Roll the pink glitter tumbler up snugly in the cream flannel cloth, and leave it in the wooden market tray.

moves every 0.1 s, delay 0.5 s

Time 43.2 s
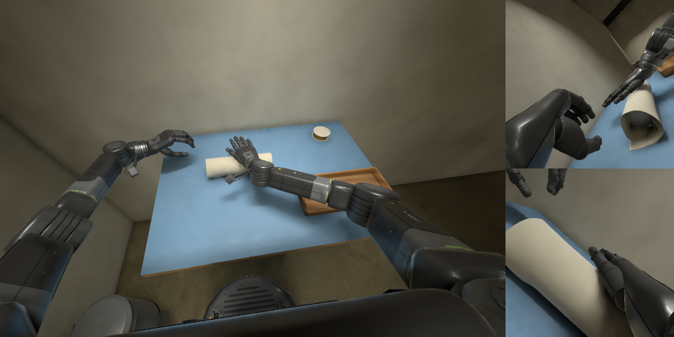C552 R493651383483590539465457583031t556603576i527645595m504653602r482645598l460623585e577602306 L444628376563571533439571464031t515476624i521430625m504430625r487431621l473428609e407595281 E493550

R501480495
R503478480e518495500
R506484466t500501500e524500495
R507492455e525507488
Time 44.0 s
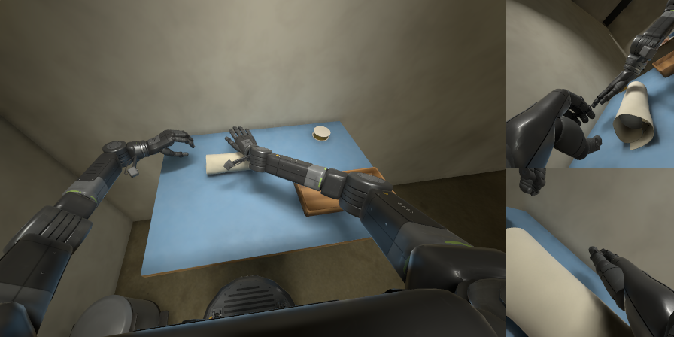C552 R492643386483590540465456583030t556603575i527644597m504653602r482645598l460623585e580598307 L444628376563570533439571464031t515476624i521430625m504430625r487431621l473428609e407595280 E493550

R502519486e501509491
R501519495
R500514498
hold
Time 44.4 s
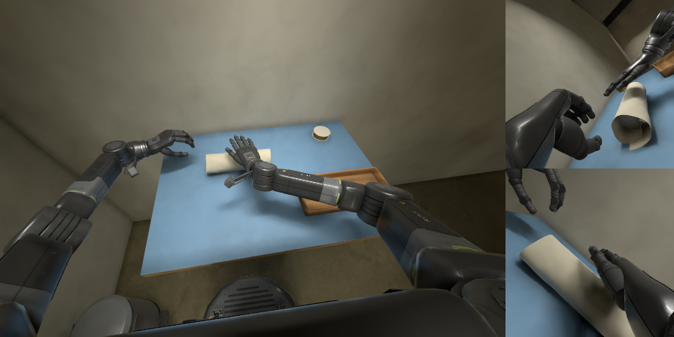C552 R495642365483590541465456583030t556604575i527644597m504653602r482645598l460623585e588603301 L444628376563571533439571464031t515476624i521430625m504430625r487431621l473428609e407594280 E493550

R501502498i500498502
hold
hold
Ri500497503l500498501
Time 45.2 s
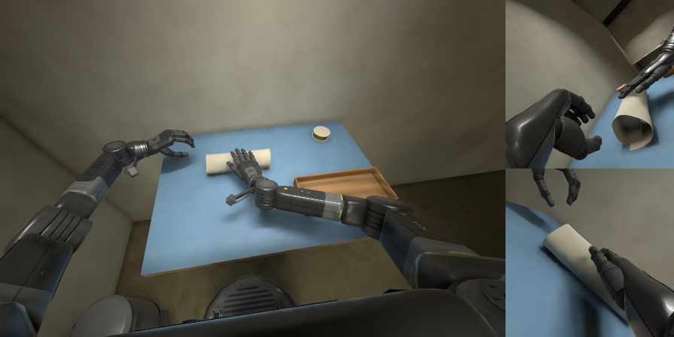C552 R496651361483590541465456583030t556604575i527645595m504653602r482645598l460624584e588607297 L444628376563571533439571464031t515476624i521430625m504430625r487431621l473428609e407595281 E493550

Ri501496504
Ri501496505
Rl501499502
hold
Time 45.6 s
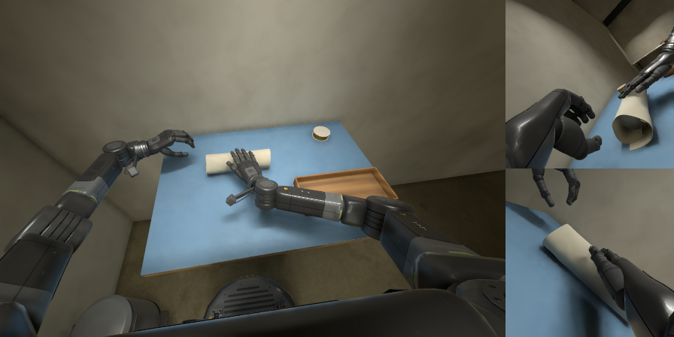C552 R496651361483590541465456583030t556604575i526645595m504653602r482645598l460623584e588607297 L444628376563571533439571464031t515476624i521430625m504430625r487431621l473428609e407595281 E493550

Ri500496505
hold
hold
Ri500495505l500498501
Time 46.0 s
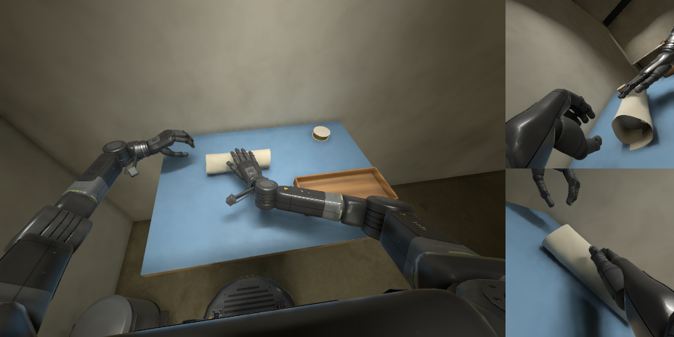C552 R496650361483590541465455583030t556604575i527644596m504653602r482645598l460623585e588607297 L444628376563571533439571464031t515476624i521430625m504430625r487431621l473428609e407595281 E493550

hold
hold
hold
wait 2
Rl499499501
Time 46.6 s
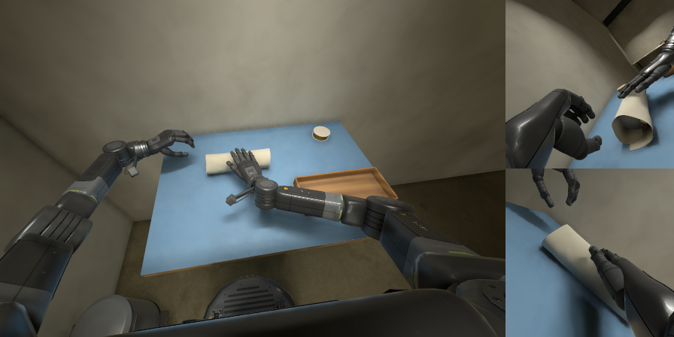C552 R496650361482589541465455582030t556604575i527644596m504653602r482645598l461623585e588607297 L444628376563571533439571464031t515476624i521430625m504430625r487431621l473428609e407595281 E493550

Ri499496505
hold
Rl500500501
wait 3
R501502501i500495506
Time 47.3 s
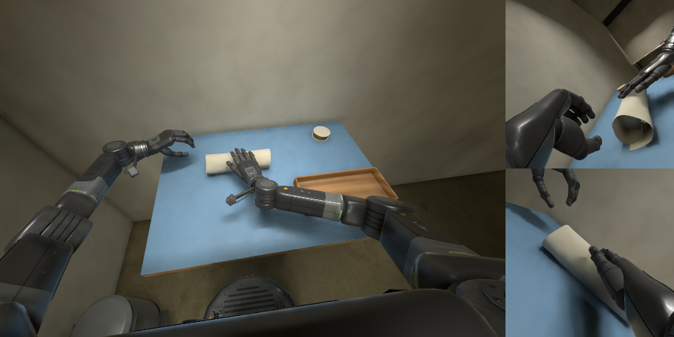C552 R496650361482589541465455582030t556604575i526644597m504653602r482645598l460622585e588607297 L444628376563571533439571464031t515476624i521430625m504430625r487431621l473428609e407595281 E493550

R500502508
R499502518i500496504
R498502529
R497501536i500495504e484490515
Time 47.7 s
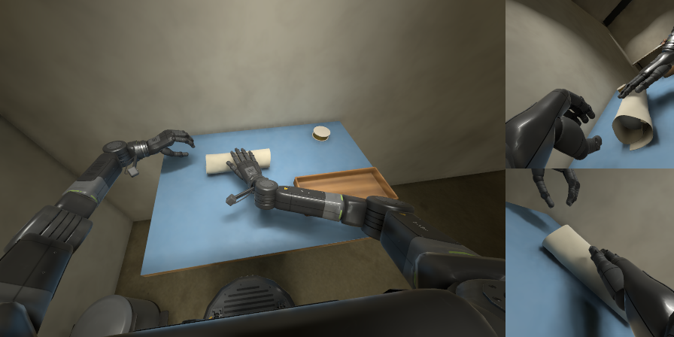C552 R496650361482589541465455582030t556604575i526644596m504653602r482645598l460623585e588607297 L444628376563571533439571464031t515476624i521430625m504430625r487431621l473428609e407595281 E493550

R496499539e481488517
R496499540l500500499e479488516
R496500539i500503498l500501499e477489514
R496500539i500505496l500501499e474489514
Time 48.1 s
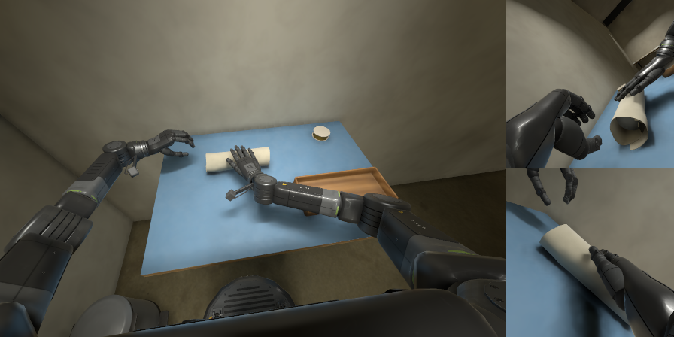C552 R495651368483590541465456583029t556604575i527642598m504653602r482645598l460623586e585606300 L444628376563571533439571464031t515476624i521430625m504430625r487431621l473428609e407594281 E493550

R497500536t500499503e473489512
R498501533i500501498e473490510
R498501527e475491508
R499501521t500499502e477492506
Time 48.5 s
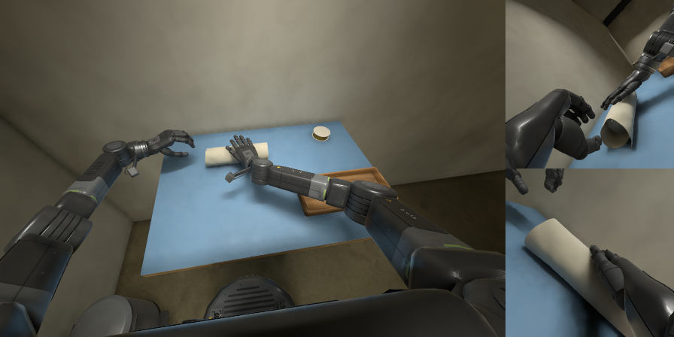C552 R492651386482590540465456583027t556605573i527640601m504653602r482645598l460622585e576601307 L444628376563571533439571464031t515476624i521430625m504430625r487431621l473428609e407595281 E493550

R499501516t500499501e480494504
R500501513e483495503
R501494507
R501484503
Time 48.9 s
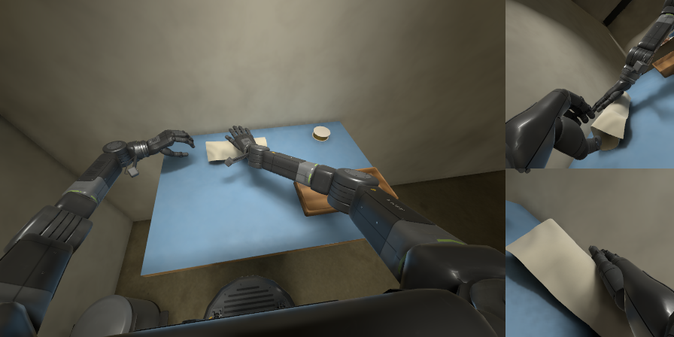C552 R490651400483590540465457583029t555604575i527643597m504653602r482645598l460623585e565596311 L444628376563571533439571464031t515476624i521430625m504430625r487431621l473428609e407595280 E493550

R500472499498502499500t501500499
R502467496494504498500t500501499
R501471493490506497500t500501499
R502477491487508496500
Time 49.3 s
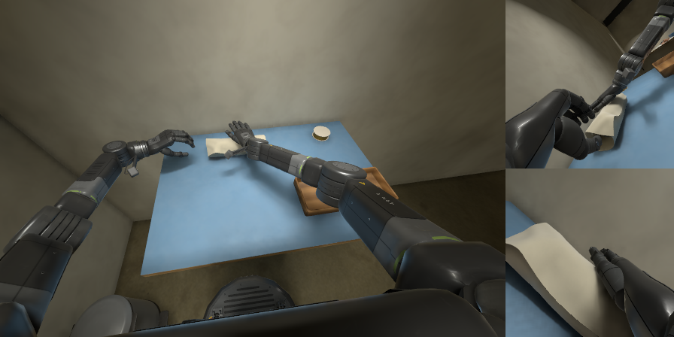C552 R490650406483590539465457583030t555603575i527643597m504653602r482645598l460623585e560592313 L444628376563571533439571464031t515476624i521430625m504430625r487431621l473428609e407595280 E493550

R501480490485509496500
R502480491485509496500e489477508
R502481491486508496500
R502482492487507497500
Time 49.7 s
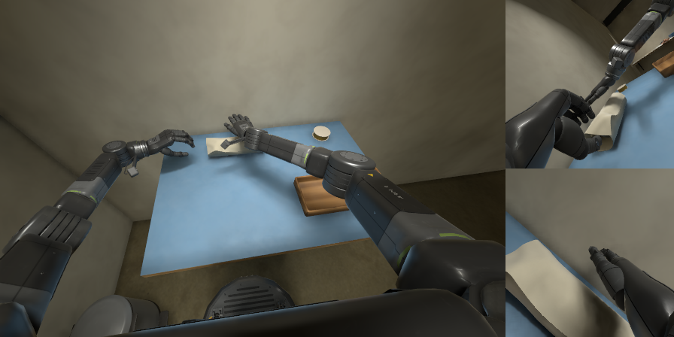C552 R490638405487594533469465588029t556604575i527643597m504653602r482645598l460623585e563585317 L444628376563571533439571464031t515476624i521430625m504430625r487431621l473428609e406595280 E493550

R502487493489506498500
R502490495493504498500
R501494497497502499500
R502497499
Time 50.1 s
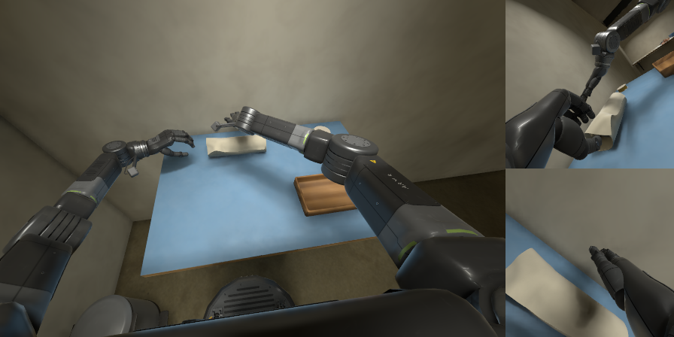C552 R491630400496599513480486597029t555604574i527643597m504653602r482645598l460623585e560576320 L444628376563570533439571464031t515476624i521430625m504430625r487431621l473428609e407595280 E493550

hold
R502499499500500500500
R501499499
Rt511492504i499496505m500498502
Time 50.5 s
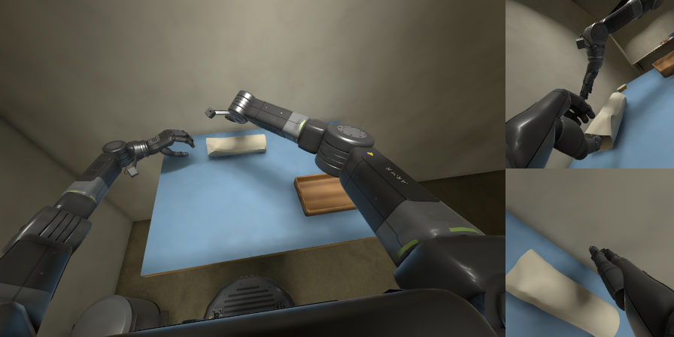C552 R491626398499600502486498599029t555604574i527643597m504653602r482645598l460623585e556572321 L444628376563570533439571464031t515476624i521430625m504430625r487431621l473428609e407595280 E493550

Rt523467520i497486515m500487511r501494506l501499502
Rt514438538i496476520m500473518r503485514l504494507
Rt479416544i496469521m500469517r504473519l508488513
Rt441416529m500471511r504474516l509487512
Rt450446511i499487506m500480506r502482509
Rt469473498r501489504
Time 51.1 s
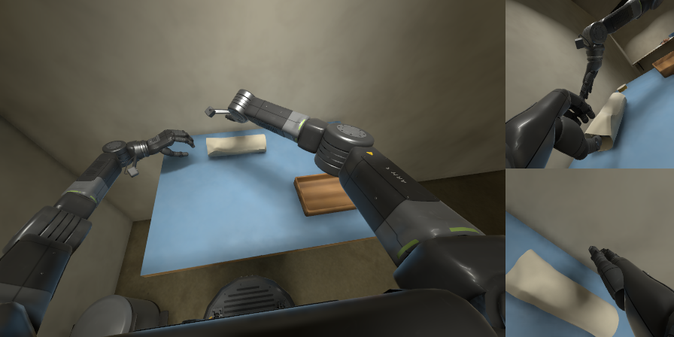C552 R492627398500600502486498599032t562599577i526641600m504652603r482644598l460623585e556572321 L444628376563571533439571464031t515476624i521430625m504430625r487431621l473428609e407595280 E493550

Rl502495503
R501500499t494496499
R501508500r500499500l502497502
R501517500i500503499l501498502
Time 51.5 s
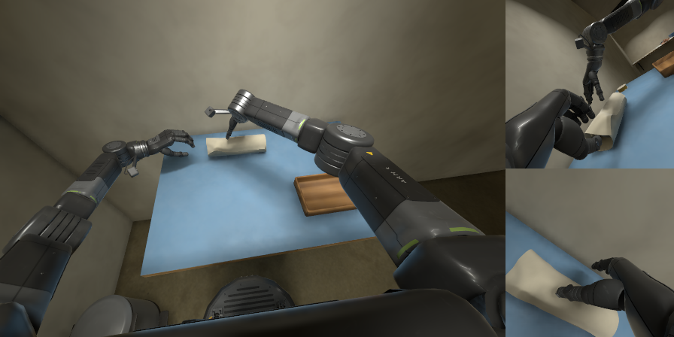C552 R491627398500600502486498599092t536504626i522608623m504614624r487615619l469610598e556572321 L444628376563571533439571464031t515476624i521430625m504430625r487431621l473428609e407595280 E493550

R501523500t499500500
R502525501l500501500
R502527501
R501526501
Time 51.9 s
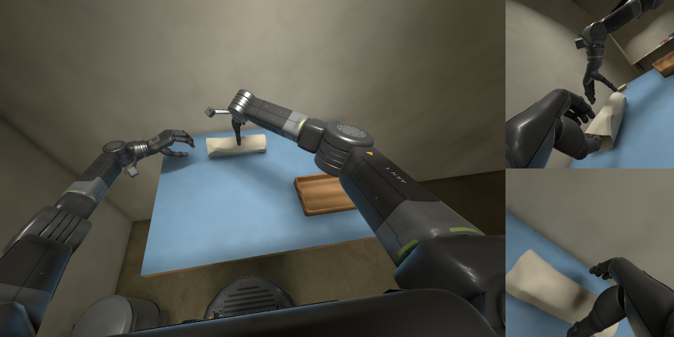C552 R491627398500600502486498599096t516488623i521603625m505607626r487608622l472604602e555573320 L444628376563571533439571464031t515476624i521430625m504430625r487431621l473428609e407595280 E493550

R501523501
R501519500
R501510500500501500500
R501502499
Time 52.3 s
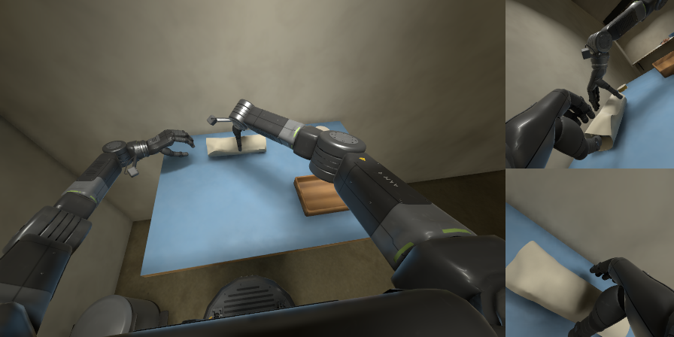C552 R492638399500600502486498599096t515488623i521606624m505607626r487607621l472603603e552578318 L444628376563571533439571464031t515476624i521430625m504430625r487431621l473428609e407595280 E493550

hold
hold
hold
hold
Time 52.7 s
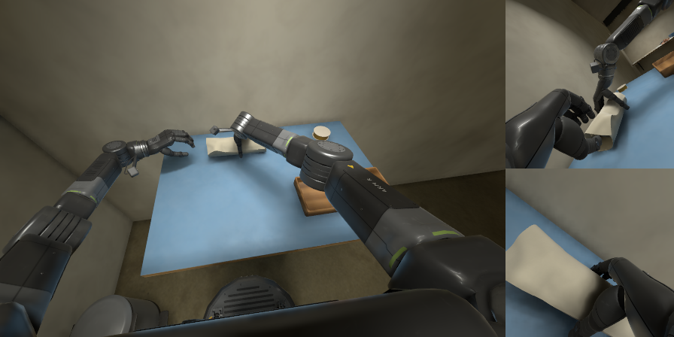C552 R492648399500600501486499599096t515488623i521606624m505607626r487607621l472605602e547581316 L444628376563571533439571464031t515476624i521430625m504430625r487431621l473428609e407595280 E493550

hold
R502498498
hold
hold
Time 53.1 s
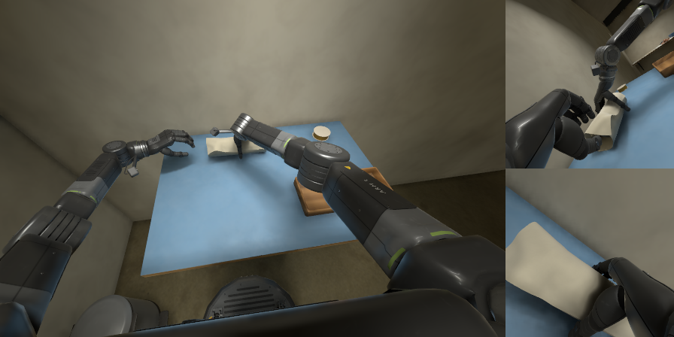C552 R492648400500600501487499599096t515488623i521606624m505607626r487607621l472605602e547581316 L444628376563571533439571464031t515476624i521430625m504430625r487431621l473428609e407595280 E493550

hold
Rt500507502i500497501m499496500r500497500l500498501
Rt500513501i500492501m499491499r500491500l500494503
Rt500515501i500488501m500488500r500488500l500492504
Rt500511500i500491500m500488500r500488500
Rt500510499i500495498m500488500r500488500l501495503
Rt500504500i500493499m500489500r500489500l501492503
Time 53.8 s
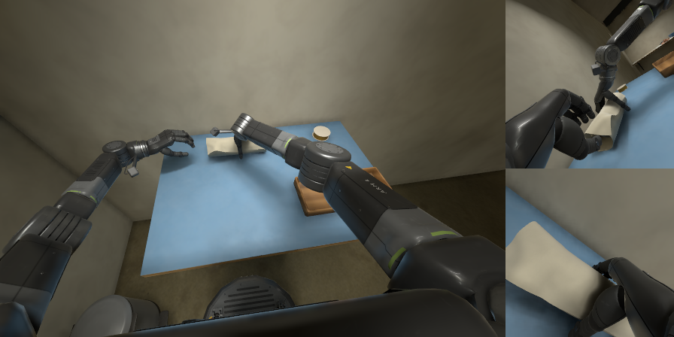C552 R492648399500600501487499599096t515488623i521606624m504607626r487607621l472604602e547581317 L444628376563571533439571464031t515476624i521430625m504430625r487431621l473428609e407595280 E493550

Rt500505500i500491500m500495500r500495500l500490503
Ri500495500m500496500r500495500
Rt499507500i500498500m500498500r500494500l500494500
Rt500522498i500490499m500494499
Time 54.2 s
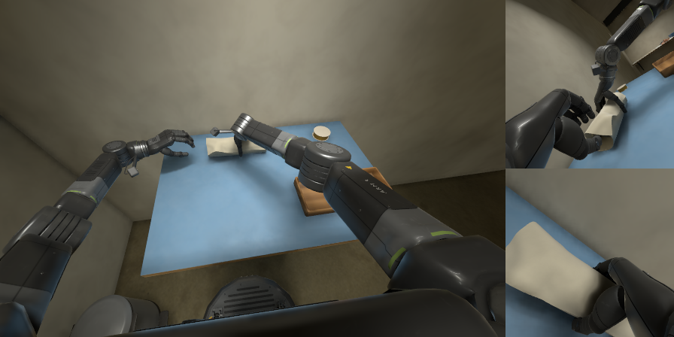C552 R492648399500600501487499599072t515505625i521592626m504592625r487592621l472596606e547581317 L444628376563571533439571464031t515476624i521430625m504430625r487431621l473428609e407595280 E493550

Rt501537494i499482498m500491498l501496500
Rt502542492i499479498m500489498r501495500l501496501
Rt501538492i500480498
Rt500534494i500482498r501496500
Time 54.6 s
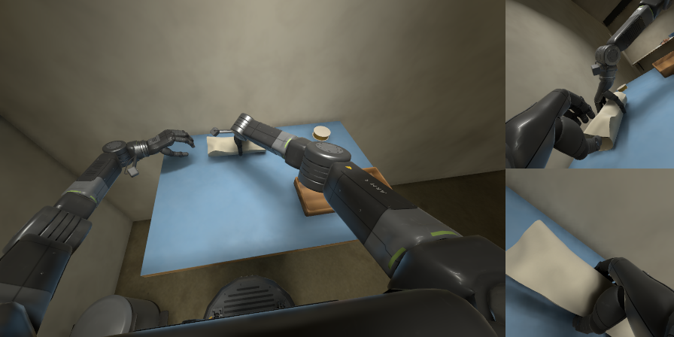C552 R492648399500600501487499599065t516505624i521586625m504585625r487586622l472587609e547581316 L444628376563571533439571464031t515476624i521430625m504430625r487431621l473428609e407595280 E493550

Rt499530496i500483499m501491499l500497501
Rt499526497i500485499r500497500
R501496499t498522498i500487500m501492499r500498500l500498500
R501489499t498519499i500488500m500493499l501499500
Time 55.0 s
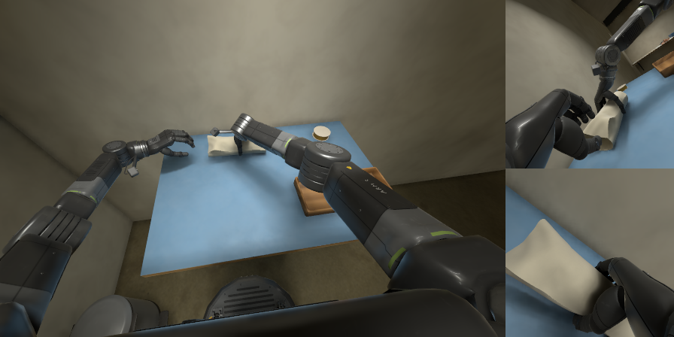C552 R492648399500600501487499599062t517508624i520586625m503584625r487585622l472586609e547582316 L444628376563571533439571464031t515476624i521430625m504430625r487431621l473428609e407595280 E493550

R501480498t498518499i500489500m500494499
R502472495l500498501e514487507
R502468493t499520498m500493499
R502471492t499521498i500488499
R502478493l500499500
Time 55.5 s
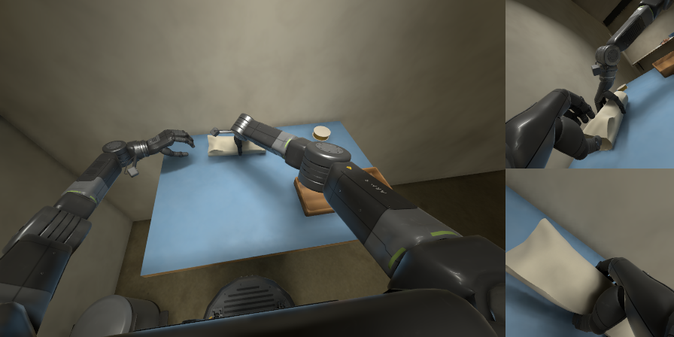C552 R492647399500600501487499599062t518508624i521586625m504584625r488585622l472586609e548581317 L444628376563571533439571464031t515476624i521430625m504430625r487431621l473428609e407595280 E493550

R502488496
Ri500489500
Rt499519499
hold
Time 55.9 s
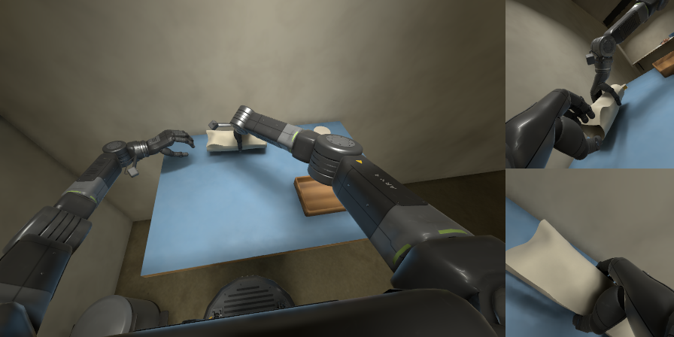C552 R492636398500600502487498599062t517508624i521586625m504584625r488585622l472586609e555576319 L444628376563571533439571464031t515476624i521430625m504430625r487431621l473428609e407595280 E493550

hold
hold
Rt499520498
hold
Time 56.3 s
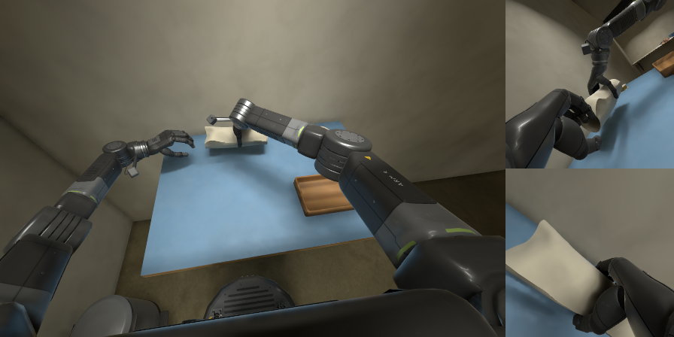C552 R492633396500600501487499599062t517508624i521586625m504584625r488585622l472586609e556576320 L444629376563570533439571464031t515476624i521430625m504430625r487431621l473428609e407595280 E493550

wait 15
R509494494
R518491489
R530487485l500498500
R537484481500499500500
R542483478e551494494
R544484476l500497501e551493491
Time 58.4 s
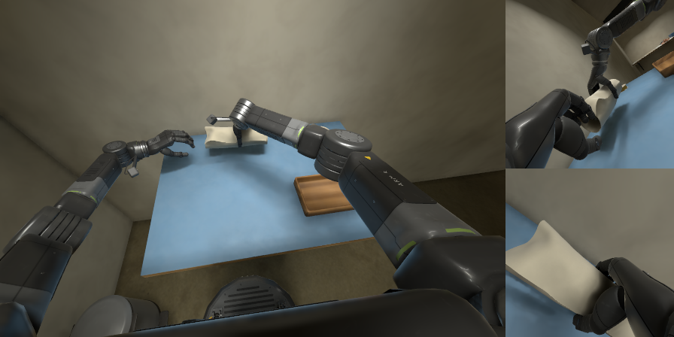C552 R492633396500600501487499599062t517508624i521586625m504584625r488585622l472587609e558576320 L444629376563570533439571464031t515476624i521430625m504430625r487431621l473428609e407595280 E493550

R545487476499499500500e550494487
R545490476e548495483
R546493476t499519499l501498500e546496480
R546496475e544496477
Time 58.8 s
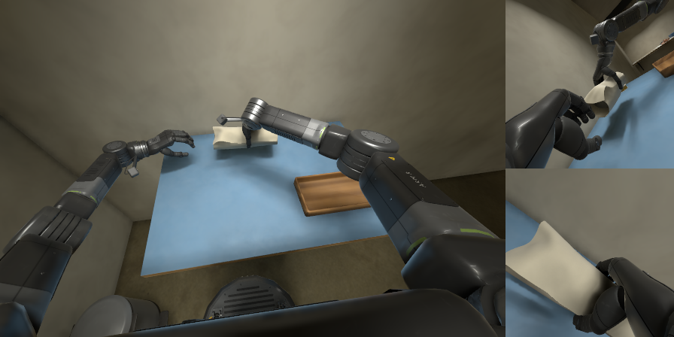C552 R505627390500600502486498599062t517508624i521586625m504584625r488585622l472586609e578575319 L444628376563571533439571464031t515476624i521430625m504430625r487431621l473428609e407595280 E493550

R546499475499499500500e543495474
R546498476e541492472
R546499475l500497501
R545499475500499500500
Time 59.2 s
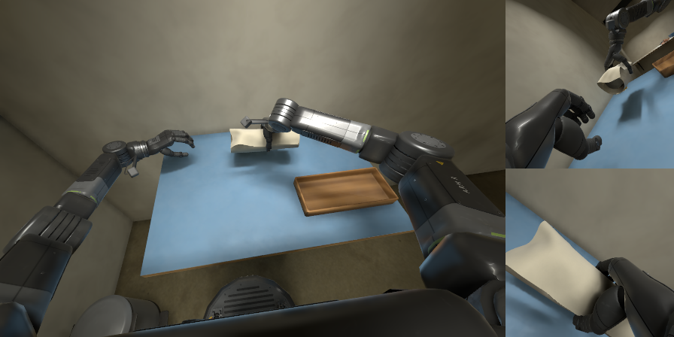C552 R525623380500600502485498599062t517508624i521586625m504584625r488585622l472586609e599573312 L444629376563571533439571464031t515476624i521430625m504430625r487431621l473428609e407595280 E493550

R545499476
R545498476l500498500
R545498476499499500500
R545499476
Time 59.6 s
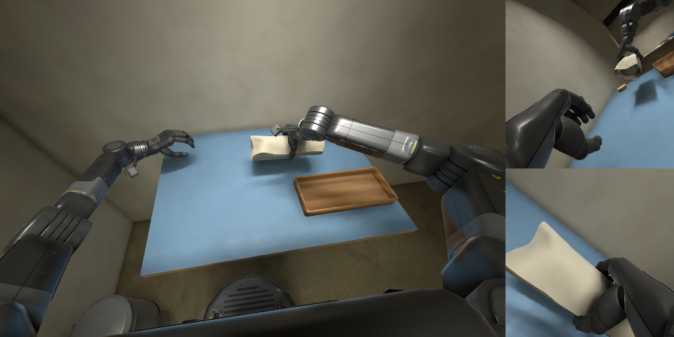C552 R544623370499600502484498599062t516507624i521585625m504584625r488585622l472586609e618570300 L444628376563571533439571464031t515476624i521430625m504430625r487431621l473428609e406595280 E493550

R544500476l500497501
R544501476
R540506478
R534512481500499500500l501499500
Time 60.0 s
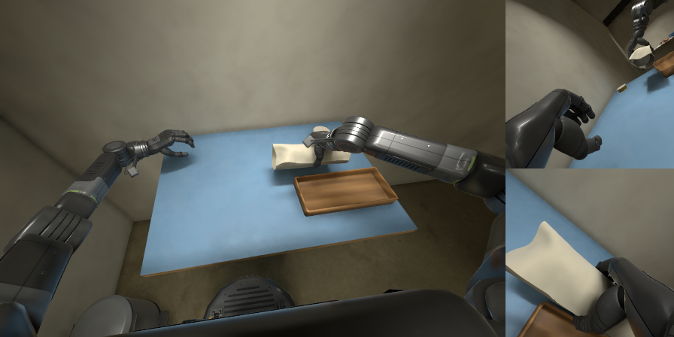C552 R564623360499600502483498599062t517507624i521585625m504584625r488585622l472586609e632565283 L444628376563571533439571464031t515476624i521430625m504430625r487431621l473428609e406595280 E493550

R526513485
R517510490
R508505495
R502500498l500498501
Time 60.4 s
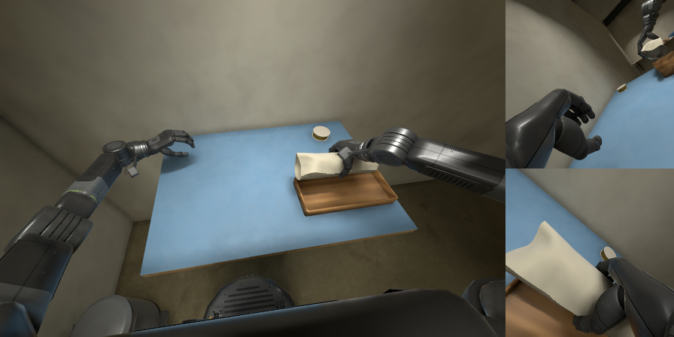C552 R584624351499600502483498598062t516507624i521585625m504584625r488585622l472586609e640558266 L443628376563571533439571464031t515476624i521430625m504430625r487431621l473428609e406595281 E493550

hold
hold
Rl500499500
hold
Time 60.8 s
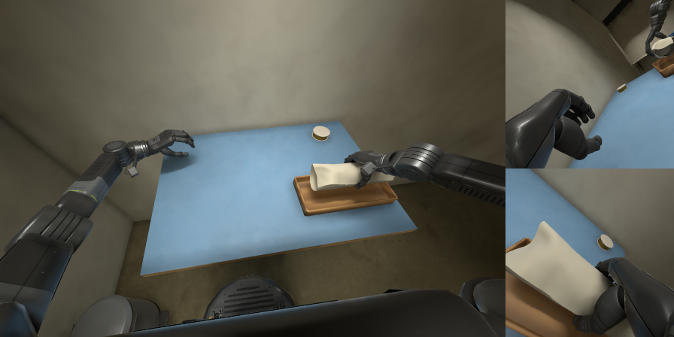C552 R594630345499600502482498598062t516507624i521585625m504584625r488585622l473586609e642556260 L443628376563571533439571464031t515476624i521430625m504430625r487431621l473428609e406594281 E493550

R497498499
hold
R498497499
R499497499
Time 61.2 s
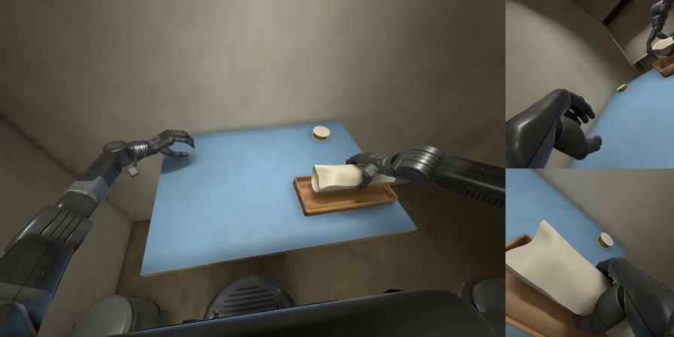C552 R594630345499600501482498598062t516507624i521585625m504584625r488585622l472586609e642556260 L443628376563571533439571464031t515476624i521430625m504430625r487431621l473428609e406594281 E493550

hold
hold
hold
R499506498
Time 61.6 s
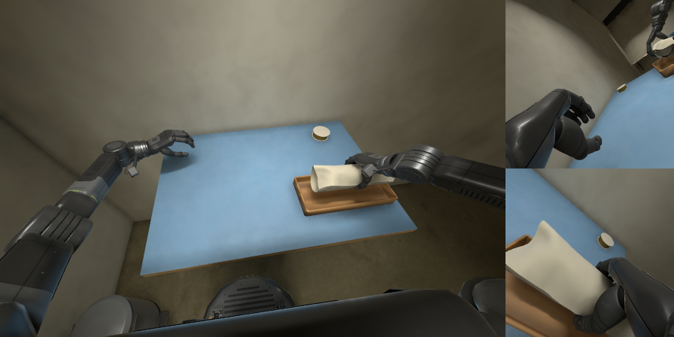C552 R594630345499600501482498598062t516507624i521585625m504584625r488585622l472587609e642556260 L443628376563571533439571464031t515476624i521430625m504430625r487431621l473428609e406594281 E493550

R499515498
R499522498500501500500
R499524498l500498500
R499523497
R499518498
R499513499l500497501
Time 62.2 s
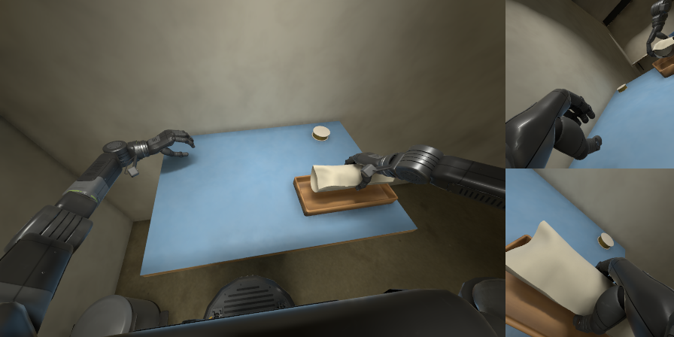C552 R594633345499600501482499598062t516507624i521585625m504584625r488585622l472587609e642557261 L443628376563571533439571464031t515476624i521430625m504430625r487431621l473428609e406594281 E493550

R499508499
R499503499
Rr500498500l501498500
Rl501499500
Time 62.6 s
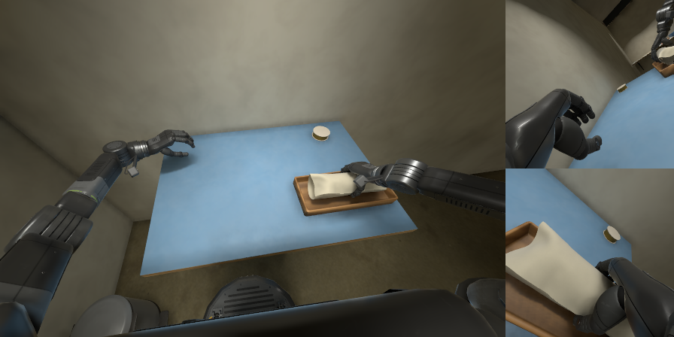C552 R593643345499600501483499598062t516507624i521585625m504584625r488585622l472586609e641560264 L443628376563571533439571464031t515476624i521430625m504430625r487431621l473428609e406594281 E493550

hold
Rl500498500
hold
Ri500490500
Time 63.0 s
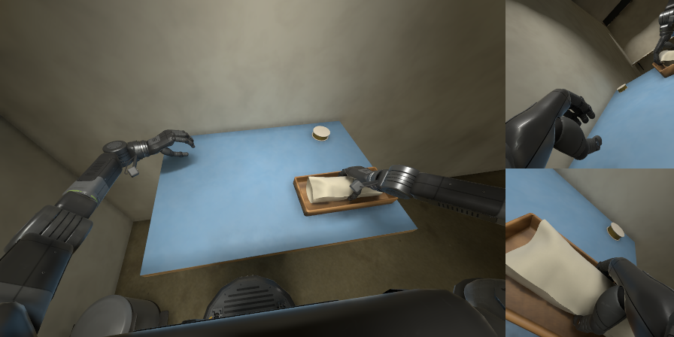C552 R593647345499600501483498598062t516507624i521585625m504583625r488584622l472586609e640561265 L443628376563571533439571464031t515476624i521430625m504430625r487431621l473428609e406594281 E493550

Rt500519499m501494499l500497501
R499499499t499515500i500493500m501497500r500500499l500499501
Rt499503501i500501501m500505500r500506500l500505499
Rt499491501i500509501m500513500r500513500l500509498
Rt499487500i500510500m500514500r500512500l500511497
Rt499487499i500511499r500508500l500507497
Rt500494499i500506499
Rt500499500i500502500
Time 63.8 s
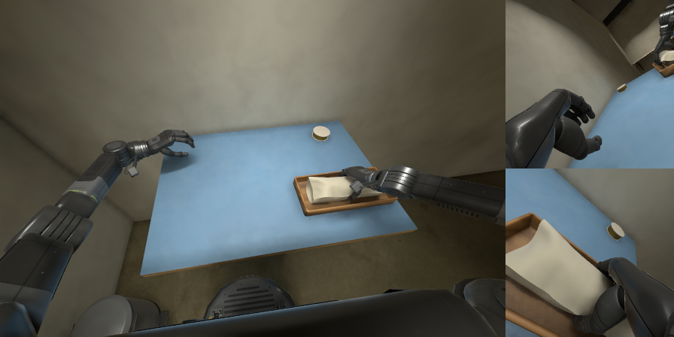C552 R593647345499600501483498598062t516507624i521586625m504584625r487585622l472587609e640562265 L443628376563571533439571464031t515476624i521430625m504430625r487431621l473428609e406594281 E493550

hold
hold
hold
hold
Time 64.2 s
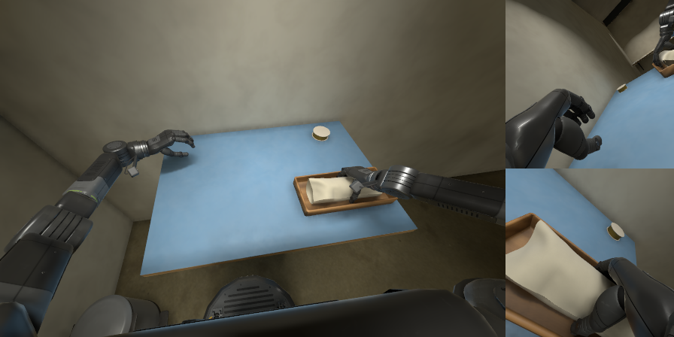C552 R593647345499600501483498598089t515494624i521599625m504598626r487599622l473596606e640562265 L443628376563571533439571464031t515476624i521430625m504430625r487431621l473428609e406594281 E493550

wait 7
R500493499
R500485499
R499475499
R499467499
R500462497
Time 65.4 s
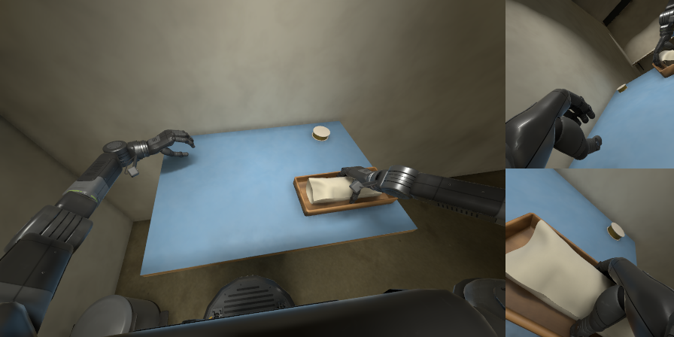C552 R593647345499600501483498598089t515494625i521599626m504598626r487599622l473596607e640562265 L443628376563571533439571464031t515476624i521430625m504430625r487431621l473428609e406594281 E493550

R500460494
R500460489
R501462485
R502467484
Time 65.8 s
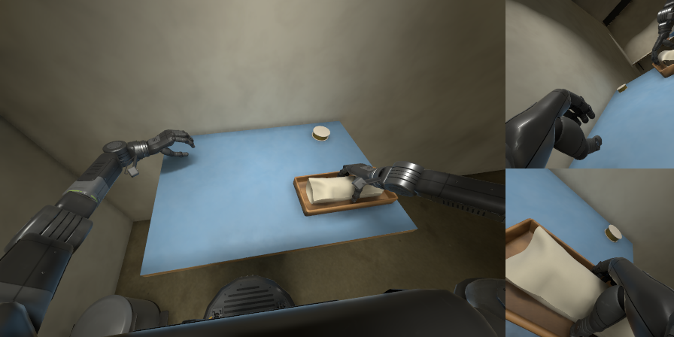C552 R593640345499600502483498598089t515494625i521599626m504598626r487599622l473596607e642558262 L443628376563571533439571464031t515476624i521430625m504430625r487431621l473428609e406594281 E493550

R501476487
R500486493
R499494497
hold
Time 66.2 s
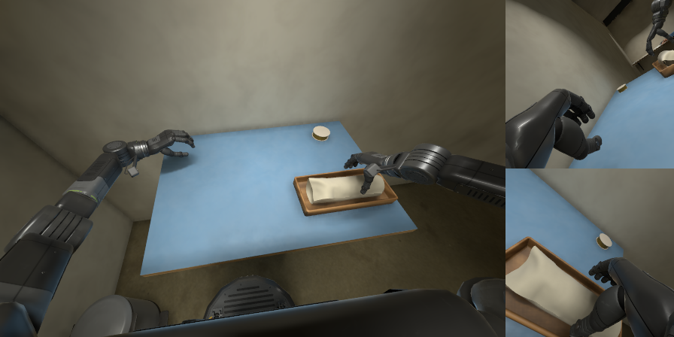C552 R594623341499600502483498598089t515495625i521599626m504598626r487599622l473596607e643551254 L443628376563571533439571464031t515476624i521430625m504430625r487431621l473428609e406594281 E493550

hold
hold
hold
hold
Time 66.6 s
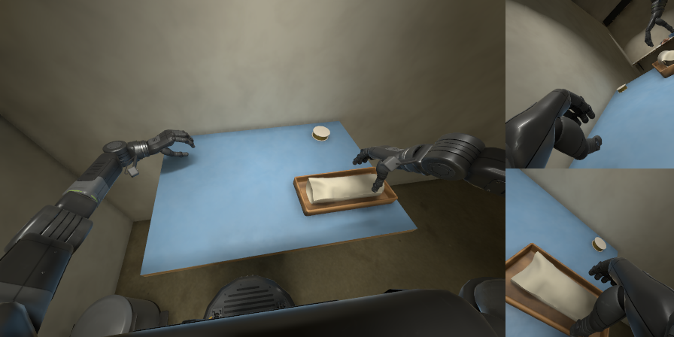C552 R595615337499600502483498598089t515495625i521599626m504598626r487599622l473596607e644548250 L444628376563571533439571464031t515476624i521430625m504430625r487431621l473428609e406594281 E493550

R500500500
hold
hold
hold
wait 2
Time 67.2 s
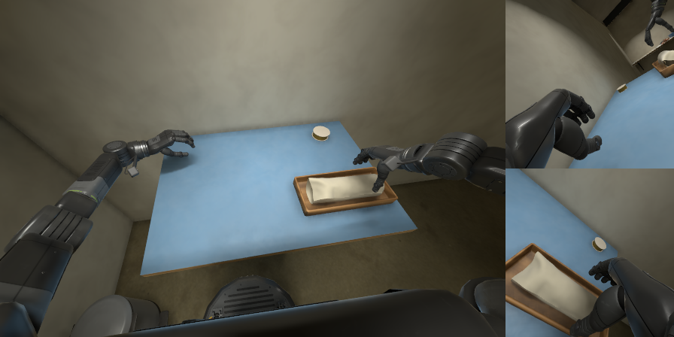C552 R595614337499600501483498598089t515495625i521599626m504598626r487599622l473596607e644548250 L443628376563571533439571464031t515476624i521430625m504430625r487431621l473428609e406594281 E493550

hold
hold
hold
hold
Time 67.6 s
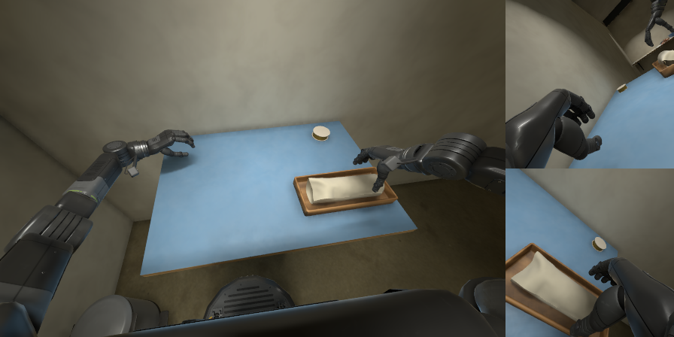C552 R595615337499600501483498598089t515495625i521599626m504598626r487599622l473596607e644549250 L443628376563571533439571464031t515476624i521430625m504430625r487431621l473428609e406594281 E493550

hold
hold
hold
hold
